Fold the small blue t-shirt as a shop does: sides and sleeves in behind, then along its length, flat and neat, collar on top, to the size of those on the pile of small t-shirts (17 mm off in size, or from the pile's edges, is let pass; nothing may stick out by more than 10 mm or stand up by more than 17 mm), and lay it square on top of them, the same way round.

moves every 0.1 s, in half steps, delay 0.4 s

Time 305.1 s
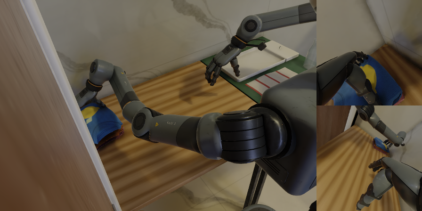C542 R552658457502600501403503475096t517487622i529606624m506607625r482607621e657594452 L403679442498600503589500545096t516526616i530382616m506380616r481383616e478637377

L500496500i500499500
L500490500t501500500
L500484500r500502501
L500480498i500501500m500501501r500502501
L500478498t500501499
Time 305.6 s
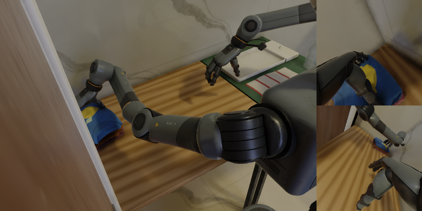C542 R552658457502600501403503475096t517487622i529606624m506607625r482607621e657594452 L403679442498600503589500545096t516524617i530384617m506381617r481385617e478638377

L502482496
L504484494t500503498i500497498m500497498r499495496
L509486489m500497499
L515486483m500498499r499494496
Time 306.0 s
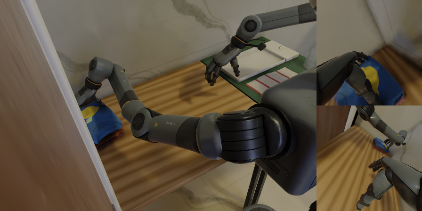C542 R552658457503600500403503475096t517487622i529606624m506607625r482607621e657594452 L403676442499600503589500545096t517524617i530383617m506382617r481386618e477637377

L517490479
L517494479
L517500479r500499499
L517504479
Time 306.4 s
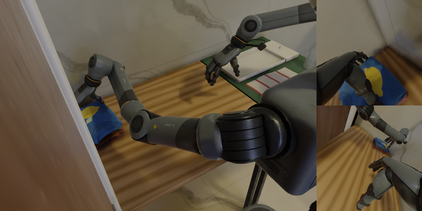C542 R552658457503600500403503475096t517487622i529606624m506607625r482607621e657594452 L404673441498600503589500545096t517525616i530382615m506380617r481383615e476638375

L515508479
L515512479
L511514485
L507514490
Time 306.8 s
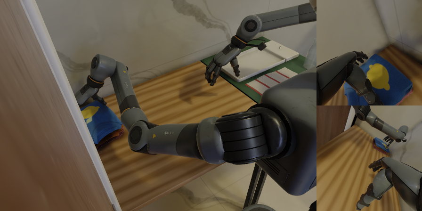C542 R552658457503600500403503475096t517487622i529606624m506607625r482607621e657594452 L408671436498600503589500545096t517524617i531381615m506380617r481380613e475643368

L502514496
L502514500
L502512500
L500510498
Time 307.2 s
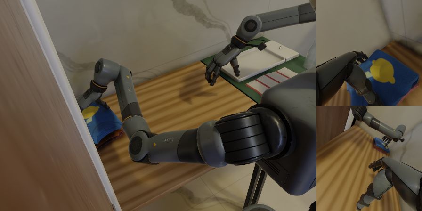C542 R552658457503600500403503475096t517487622i529606624m506607625r482607621e657594452 L411673432498600503589500545096t517524617i531381615m506380617r481380613e475647363

L498510498
L498510498
L500508500
L500508500t499504498
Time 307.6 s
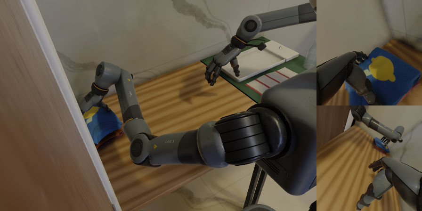C542 R552658457503600500403503475096t517487622i529606624m506607625r482607621e657594452 L411676432498600503589500545096t517524617i531381615m506380617r481380613e475648363

L498506498
L498506498t499504498
hold
L500504500
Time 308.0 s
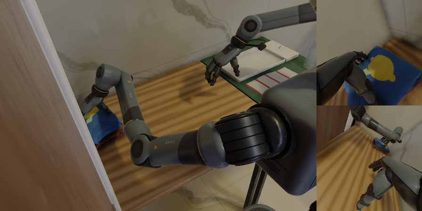C542 R552658457503600501403503475096t517487622i529606624m506607625r482607621e657594452 L411678431498600503589500545096t517524617i531381615m506380617r481380613e476649362

hold
hold
hold
L498504500t500499500
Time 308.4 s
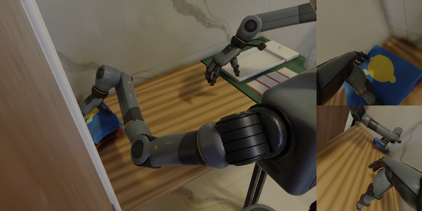C542 R552658457503600501403503475096t517487622i529606624m506607625r482607621e657594452 L411679431498600503589500545096t517528615i531381615m506380617r481380613e476649362

hold
L500504500t500499500m500499499
Le496496494
hold
Lt500503498
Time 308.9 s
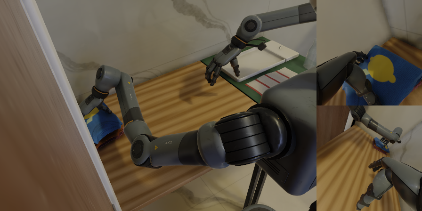C542 R552658457502600501403503475096t517487622i529606624m506607625r482607621e657594452 L411680431498600503589500545096t517528615i531381615m506380617r481380613e476649362

Lt500504498
L498498500m500500501
L498494500t500505498
L500488500
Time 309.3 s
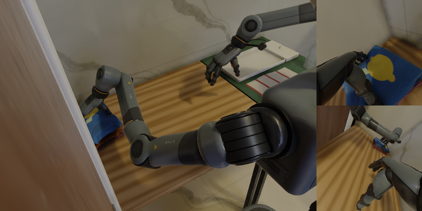C542 R552658457502600501403502475096t517487622i529606624m506607625r482607621e657594452 L411680431498600503589500545096t517525616i531381615m506379616r481380613e475649362

L500482498
L500478498t500499500
L502478498
L504482496
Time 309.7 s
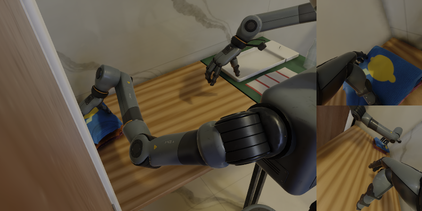C542 R552658457503600500403503475096t517487622i529606624m506607625r482607621e657594452 L411679431498600503589500545096t517528615i531381615m506379616r481380613e475648362

L504486492
L507488488
L513488485
L515490483
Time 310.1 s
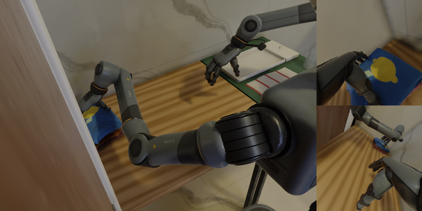C542 R552658457503600501403503475096t517487622i529606624m506607625r482607621e657594452 L411674431498600503589500545096t517528614i531381615m506379617r481380613e474647362

L513494483
L513500485
L515506485
L515510485
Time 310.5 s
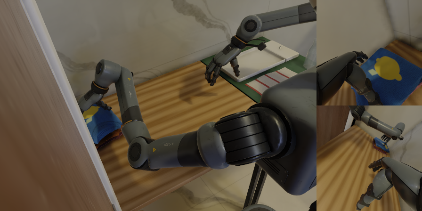C542 R552658457503600500403503475096t517487622i529606624m506607625r482607621e657594452 L413672428498600503589500545096t517528615i531381615m506379617r481380613e474648359

L513512487
L509512490
L506512494
L504514498
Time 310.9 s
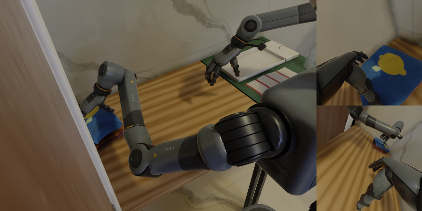C542 R552658457503600500403503475096t517487622i529606624m506607625r482607621e657594452 L416672424498600503590500545096t517528615i531381615m506379617r481380613e474651356

L502514498
L500512498
L500510498
L500510498
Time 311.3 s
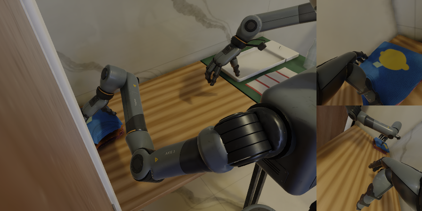C542 R552658457503600500403503475096t517487622i529606624m506607625r482607621e657594452 L418675423498600503589500545096t517528615i531381615m506379617r481380613e475653353

L500508500
L498508500
L498508500
L498508498m500501500
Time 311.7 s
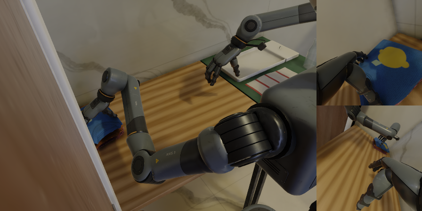C542 R552658457503600501403503475096t517487622i529606624m506607625r482607621e657594452 L418678422498600503589500545096t517528615i531381615m506379617r481380613e476654352

L498506498
hold
L500502500
hold
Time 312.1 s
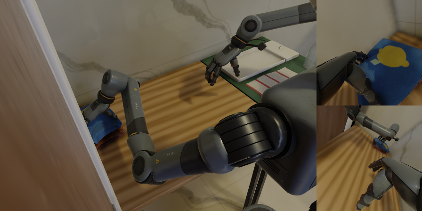C542 R552658457503600501403503475096t517487622i529606624m506607625r482607621e657594452 L418679422498600503589500545096t517528614i531381615m506379616r481380613e476655352

hold
L500494500t499500500i500500501
L500486498t499501499
L500482498t499502499
L500480500t500501500
L500478500t500499501
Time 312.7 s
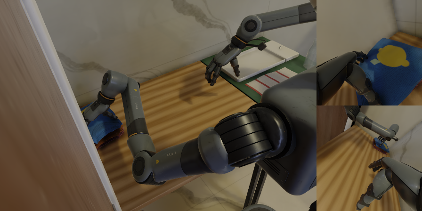C542 R552658457502600501403503475096t517487622i529606624m506607625r482607621e657594452 L418680422498600503589500545096t517528614i531381615m506379616r481380613e476655352

L500478500i500500499e490490499
L500478502500504498500
L498478504500510498500
L494474508500514498500
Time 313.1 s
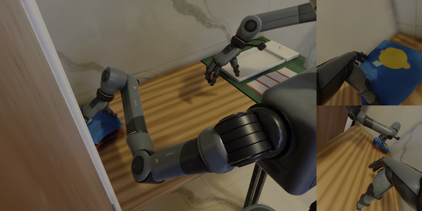C542 R552658457503600501403503475096t517487622i529606624m506607625r482607621e657594452 L418676422498600503589500545096t516529614i531381616m506380616r481380613e476654352

L493472514498518498500
L493472520498518498500
L491474523498518498500
L489474523498520498500
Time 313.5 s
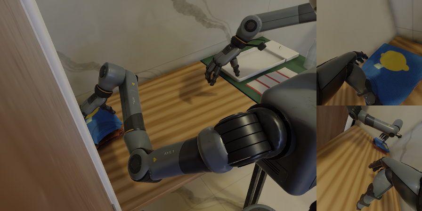C542 R552658457503600501403503475096t517487622i529606624m506607625r482607621e657594452 L418671423499600503592499540096t516527615i531381615m506380616r481380613e474652352

L489476521500520496500
L489478519500520496500
L489478517500522498500
L491478517500524498500
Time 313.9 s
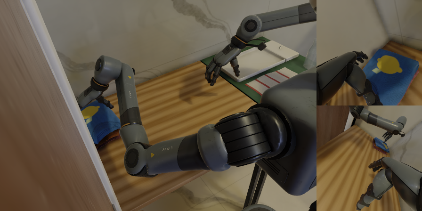C542 R552658457503600501403503475096t517487622i529606624m506607625r482607621e657594452 L416665427502600501596498527096t516527615i531381615m506380616r481380613e472648354

L489478517500524498500
L489480517500524498500
L489482517500524498500
L489480515500524498500
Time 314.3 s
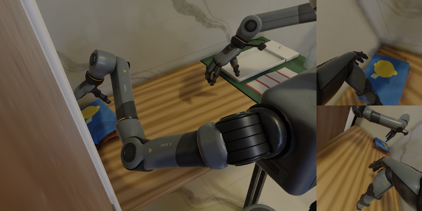C542 R552658457503600501403503475096t517487622i529606624m506607625r482607621e657594452 L413660431504600500599496510096t516527615i531381615m506380616r481380613e470644356

L489480515500524498500
L487482515502524498500
L487482515502524498500
L487484515500524498500
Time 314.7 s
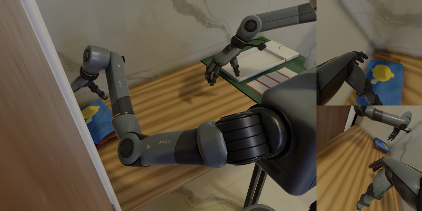C542 R552658457503600501403503475096t517487622i529606624m506607625r482607621e657594452 L411655435506600499599494491096t516527615i531381615m506380616r481380613e468641358

L487484515500522498500
L487486515500522498500
L487486515500522498500
L491492510500514500500
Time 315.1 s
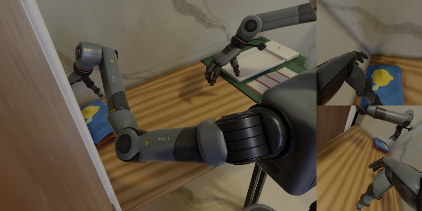C542 R552658457503600501403503475096t517487622i529606624m506607625r482607621e657594452 L408651439508600498596492473096t516527615i531381615m506380616r481380613e467637359

hold
hold
hold
L524496503500502500500t500504496i501494496m500494495r499494496
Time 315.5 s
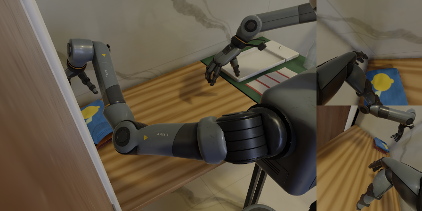C542 R552658457503600501403503475096t517487622i529606624m506607625r482607621e657594452 L405648442509599496590490457096t516527615i531381615m506380616r481380613e466632362

L547492511500504500500t501509492i501489491m500490491r499490491e501510490
L557490511500504500500i501491492m500490492
L557488511500506500500
L555492511500506500500t499513491
L556494509500504500500r500499500
